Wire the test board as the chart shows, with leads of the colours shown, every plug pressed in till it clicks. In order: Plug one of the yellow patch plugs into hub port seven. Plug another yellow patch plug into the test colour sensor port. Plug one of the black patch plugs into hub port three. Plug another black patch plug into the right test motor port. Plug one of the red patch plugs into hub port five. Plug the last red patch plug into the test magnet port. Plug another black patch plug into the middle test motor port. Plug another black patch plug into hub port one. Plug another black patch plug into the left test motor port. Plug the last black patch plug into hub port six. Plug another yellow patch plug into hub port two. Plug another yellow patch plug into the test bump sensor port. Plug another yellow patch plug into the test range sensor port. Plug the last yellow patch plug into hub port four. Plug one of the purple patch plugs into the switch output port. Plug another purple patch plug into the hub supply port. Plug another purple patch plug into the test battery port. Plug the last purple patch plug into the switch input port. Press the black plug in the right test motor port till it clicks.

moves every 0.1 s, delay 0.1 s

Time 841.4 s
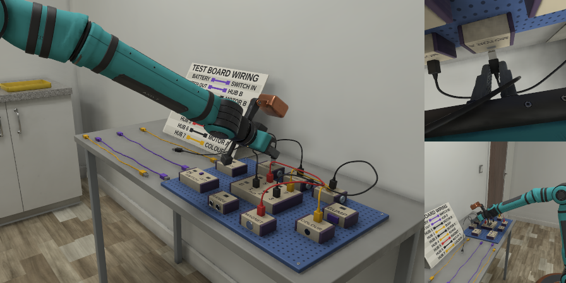C518 R544590504564557551438500578014

R498502500
R498503499
R498503499
R499503499
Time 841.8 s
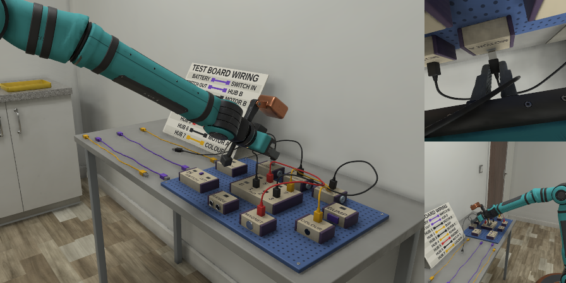C518 R543591504564557551438500578014

R498502499
R496502497
R493502495500500500506
hold
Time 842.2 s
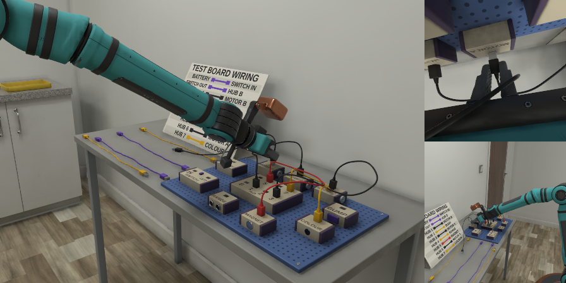C518 R543591503564557551438500578014

R495502497
R498503498500500501506
R499504499
hold
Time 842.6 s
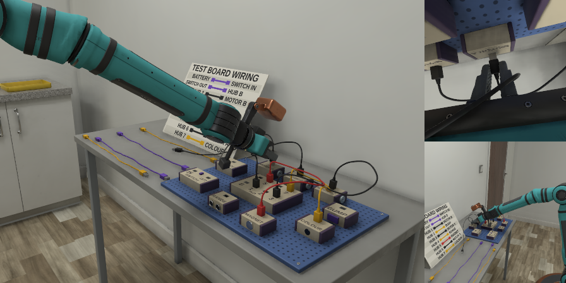C518 R542592503564557551438500579014

hold
hold
hold
R498504499499500500490
